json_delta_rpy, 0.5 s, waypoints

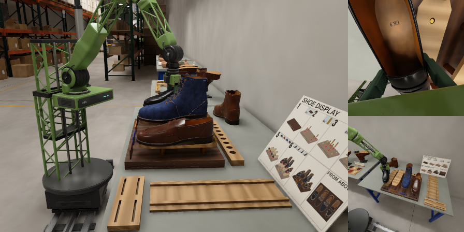R 774 -9 144, 0 1 -100, 75 -66 -1, 75. Base. Camera 1380 -1245 467, -42 86 -29, 90 44 1

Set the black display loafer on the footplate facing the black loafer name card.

{"arm": {"position": {"x": 27.1, "y": -48.2, "z": -1.4}, "rotation": {"roll": -0.6, "pitch": -0.3, "yaw": -17.7}, "grip": 0.67}, "base": {"forward": 0.1, "left": -0.2, "turn_left": 0.0}}
